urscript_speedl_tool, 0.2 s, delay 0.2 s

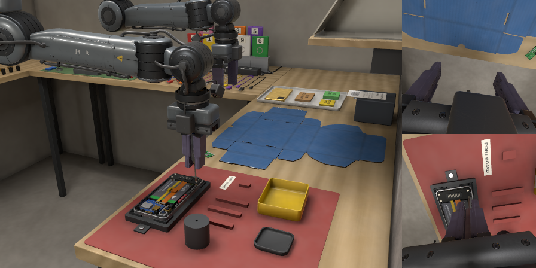R -21 350 721, 0 100 0, 91 0 -42, 12. L 66 286 1101, 0 100 0, -45 0 -89, 94. Base. Camera 426, -1 37 93, 100 2 0

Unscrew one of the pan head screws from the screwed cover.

speedl(in_tool([-0.002, -0.001, 0.009, 0.00, 0.00, 0.00]), a=5) # right
rq_move(255) # right
speedl(in_tool([0.000, 0.000, 0.000, 0.00, 0.00, 0.00]), a=5) # left
rq_move(0) # left
set_base([0.000, 0.000, 0.00])
